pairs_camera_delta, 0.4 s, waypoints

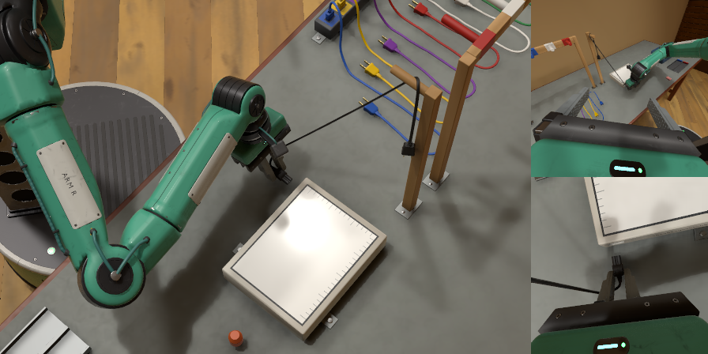R 18 -14 1682, 31 57 76, -66 70 -26, 18. L -16 -526 1511, 21 98 -5, -95 22 21, 110. Camera 1525, -5 -45 -89

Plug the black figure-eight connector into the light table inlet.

R: position x=+0 y=+2 z=+3 rotation rx=-4.2 ry=-1.3 rz=-0.8 grip=-18 | L: position x=+0 y=+0 z=+0 rotation rx=-0.1 ry=+0.1 rz=+0.0
